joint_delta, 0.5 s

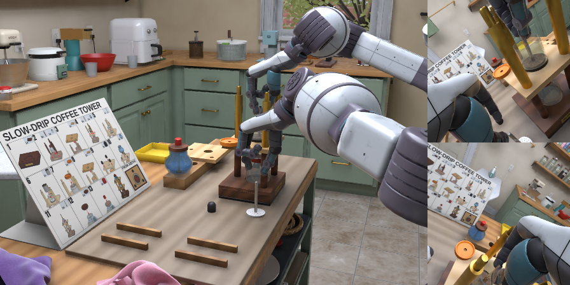R joints 146 14 -83 110 70 -101 96, 653 161 261, 9 0 -100, 99 -7 9, 0, tips 21 46 153, 25 69 155, 9 54 89. L joints -6 99 55 138 69 -67 55, 600 306 148, 10 -1 -100, -99 10 -10, 11, tips 22 -36 153, 23 -80 154, 8 -55 93. Torso joints 275. Base. Camera 158 1355 559, 45 -84 -30, -88 -47 0

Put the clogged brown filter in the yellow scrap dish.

R509500500496508502497500t502509498i502490497m500500492 L499499499501499500500501t500500500i500500500m500500500 T501 B500500500
